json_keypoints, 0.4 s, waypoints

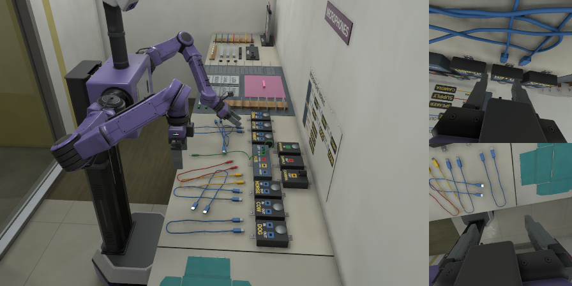R 346 -429 330, 0 0 -100, 0 -100 0, 94. L 536 272 70, 76 1 -65, -2 100 0, 49. Base. Camera 508 -1311 951, -5 84 -54, 100 6 0
{"right": {"points": [345.4, -428.5, 450.4, 345.7, -371.6, 330.4, 345.7, -485.6, 330.4]}, "left": {"points": [445.4, 270.2, 148.2, 535.6, 306.4, 69.8, 536.7, 237.2, 69.6]}, "base": [0.0, 0.0, 0.000]}

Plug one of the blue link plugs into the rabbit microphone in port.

{"right": {"points": [345.5, -428.6, 450.3, 345.7, -371.7, 330.2, 345.8, -485.7, 330.3]}, "left": {"points": [445.4, 270.8, 114.8, 535.6, 299.6, 36.4, 536.5, 245.4, 36.2]}}
